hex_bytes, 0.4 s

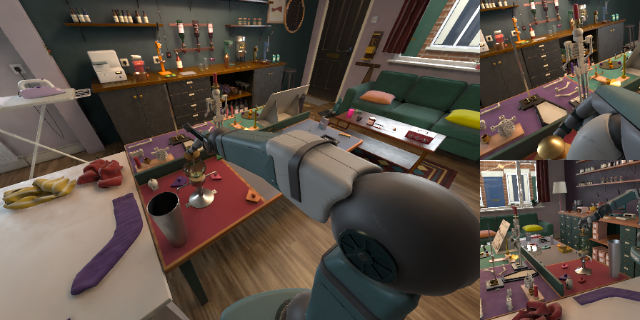R -182 356 523, -75 64 18, 24 1 97, 16, tips 15 25 124, 15 67 125, 6 45 63. Camera 1455, 0 62 78, 100 0 0

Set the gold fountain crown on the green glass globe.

77D8048697F981080FFE6800800800800800800800800800
